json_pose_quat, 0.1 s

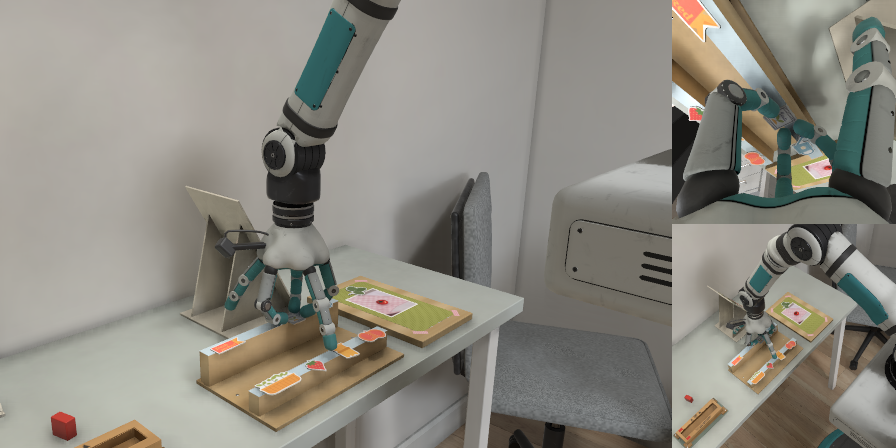R 615 35 52, 0 0 -100, 8 -100 0, 24, tips 0 -22 133, 100 -32 140, 12 16 133, -11 15 132, -98 -32 140. Base. Camera -10 630 451, 65 -71 -28, -74 -68 2
{"arm": {"position": [0.615, 0.035, 0.052], "rotation": [0.002, -0.999, -0.038, 0.000], "gripper": 0.024, "thumb": [0.000, -0.022, 0.133], "index": [0.100, -0.032, 0.140], "middle": [0.012, 0.016, 0.133], "ring": [-0.011, 0.015, 0.132], "little": [-0.098, -0.032, 0.140]}, "base": [0.000, 0.000, 0.000]}

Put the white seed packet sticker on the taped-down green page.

{"arm": {"rotation": [0.023, -0.999, -0.038, 0.002], "gripper": 0.009, "thumb": [0.000, -0.018, 0.131], "index": [0.098, -0.032, 0.140], "middle": [0.011, 0.013, 0.131], "ring": [-0.010, 0.013, 0.131], "little": [-0.097, -0.031, 0.141]}}
